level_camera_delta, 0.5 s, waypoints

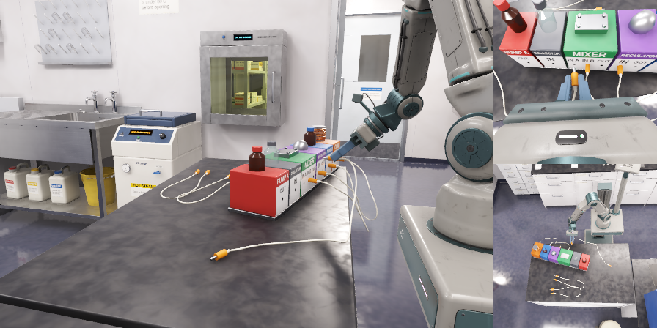R 253 213 965, -68 69 25, 35 2 93, 12. Base. Camera 1203, 0 24 97, 100 -1 0

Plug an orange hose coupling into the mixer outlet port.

R522586568502517500488 B500500500
